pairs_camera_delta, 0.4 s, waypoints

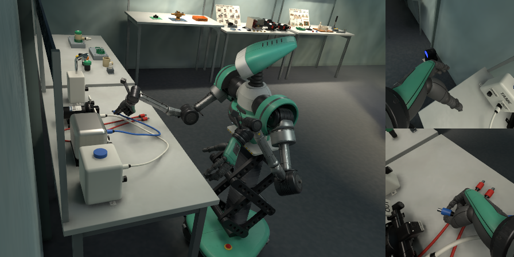R -416 -89 1878, -78 54 32, 35 -6 93, 7, tips 14 31 125, 16 62 126, 7 44 67, -9 40 59, -21 40 54. L 50 123 1250, -86 39 33, -4 -69 72, 96, tips 15 12 123, 21 -106 124, 4 -106 125, -13 -107 122, -28 -104 102. Base. Camera 918, 13 -87 -47

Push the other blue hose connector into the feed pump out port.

R: position x=+2 y=-15 z=-9 grip=-7 thumb thumb_x=+2 thumb_y=+15 thumb_z=-4 index index_x=+2 index_y=-14 index_z=-4 middle middle_x=+0 middle_y=+1 middle_z=-4 ring ring_x=-1 ring_y=+2 ring_z=-3 little little_x=+0 little_y=+2 little_z=-4 | L: position x=+0 y=+0 z=+0 | base forward=+0 left=+0 turn_left=+0.0
